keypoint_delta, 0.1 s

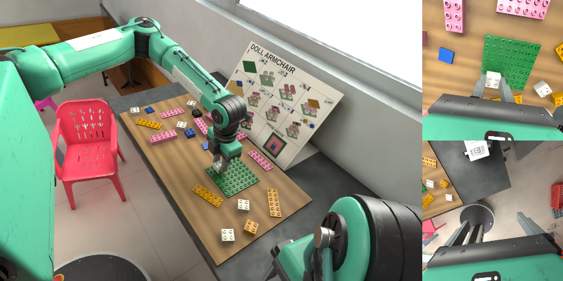R 138 374 71, 0 100 0, 39 0 -92, 110. L 76 590 516, 0 100 1, 55 0 -83, 31. Base. Camera 642, 5 69 72, 100 -8 0

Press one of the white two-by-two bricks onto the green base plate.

R500500500500500500500500500 L498506499483499525517500474 B500500500
